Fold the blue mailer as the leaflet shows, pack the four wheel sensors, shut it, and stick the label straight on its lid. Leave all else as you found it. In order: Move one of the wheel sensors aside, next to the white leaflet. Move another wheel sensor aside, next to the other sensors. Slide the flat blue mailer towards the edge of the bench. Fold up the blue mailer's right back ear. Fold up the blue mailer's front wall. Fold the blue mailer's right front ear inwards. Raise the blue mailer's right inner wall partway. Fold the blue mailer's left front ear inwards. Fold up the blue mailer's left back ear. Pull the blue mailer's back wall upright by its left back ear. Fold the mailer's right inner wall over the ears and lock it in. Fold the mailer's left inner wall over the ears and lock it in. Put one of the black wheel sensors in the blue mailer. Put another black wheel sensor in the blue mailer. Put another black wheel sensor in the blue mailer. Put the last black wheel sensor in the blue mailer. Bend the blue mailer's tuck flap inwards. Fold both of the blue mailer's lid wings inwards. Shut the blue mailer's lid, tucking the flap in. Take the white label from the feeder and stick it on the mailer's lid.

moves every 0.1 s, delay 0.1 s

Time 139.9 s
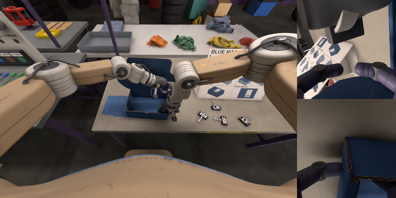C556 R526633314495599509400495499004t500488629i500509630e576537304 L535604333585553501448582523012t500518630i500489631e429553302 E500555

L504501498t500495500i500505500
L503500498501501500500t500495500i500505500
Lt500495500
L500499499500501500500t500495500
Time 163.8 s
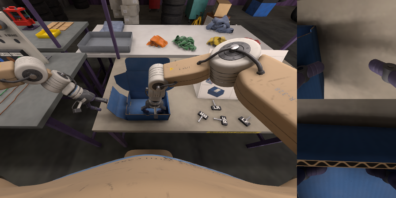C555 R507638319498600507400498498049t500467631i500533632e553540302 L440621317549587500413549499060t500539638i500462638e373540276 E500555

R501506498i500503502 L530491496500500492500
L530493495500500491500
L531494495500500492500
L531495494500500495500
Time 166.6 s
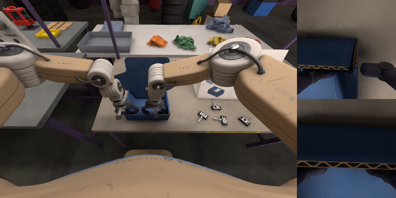C555 R506637319498600507400498498050t500467631i500533632e552539302 L472632314515599503401515500030t500526629i500478629e414541302 E500555

Lt500496499i500506499
R500499499 L500499499t500496499i500507498
Lt500496499i500508498
Lt500496499i500509497
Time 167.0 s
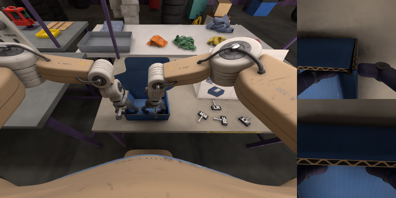C555 R506637319498600507400498498050t500467632i500534633e552539302 L472632313514599504401514500023t500521628i500482629e414541302 E500555

Ri500501501 Lt500495499i500509497
Ri500501500 L501498499t500494498i500509497
R501502499 Lt500493498i500510496
R502506498t500498501 L500499498t500491497i500511495
R502509498t500498501i500501500 L499500498501500501500i500513494
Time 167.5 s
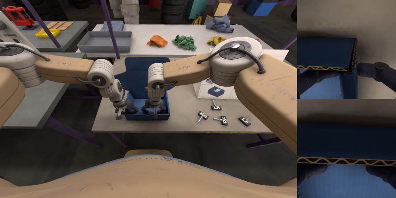C555 R506637319498600507400499498050t500467632i500534633e552539302 L472632313514599504401514500019t500520629i500484629e414541302 E500555

R502509498 L498501498502500503500t500490495i500514493
Ri500500501 L497501498502500505500t500490495i500515492
L496501498502500506500
L495502498502500505500t500490494i500518491
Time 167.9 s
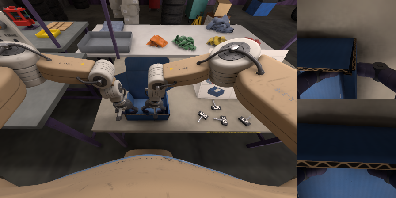C555 R506638319498600507400498498051t500467630i500535631e552540302 L471632314511599506401511500019t500519630i500483630e416541302 E500555

Rt500498504i500499502 L495502498502500504500
Ri500498502 Lt500489494i500520491
L495502498501500503500
Ri500497502 Lt500488493i500521489
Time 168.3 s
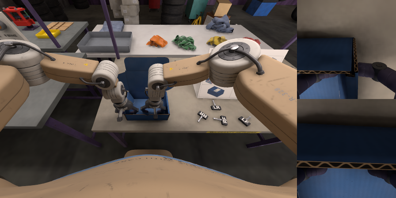C555 R506638319498600507400498498051t500467630i500535631e552540302 L471632314507599508400507500019t500518630i500483629e418540303 E500555

Rt500497505
Ri500496503
Lt500487492i500523488
Ri500496502
R501505498t500497505i500496502 Lt500486491i500524487
R501498498
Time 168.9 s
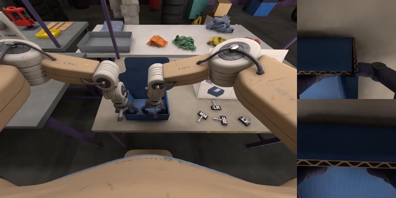C555 R506637319498600507400498498051t500467631i500535632e552540302 L471632314506599509400506499019t500518630i500483629e419540303 E500555

R501489498t500504501i500493499
R501482498t500503498i500496498
R501476499501500502500t500504496i500498498 L497502498500500501500
R503468501501499508500i500495498
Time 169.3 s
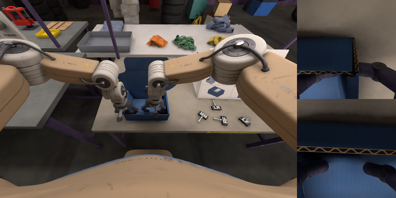C556 R506633318498600507400498498043t500469633i500529632e553537302 L470631313506599509400506500018t500518630i500483629e418540302 E500555

R504460503501498514500t500503499i500494499
R502459505502497517500t500507499e549479502
R497461508502497519500t500506500i500495500
R490463511502496522500i500495500
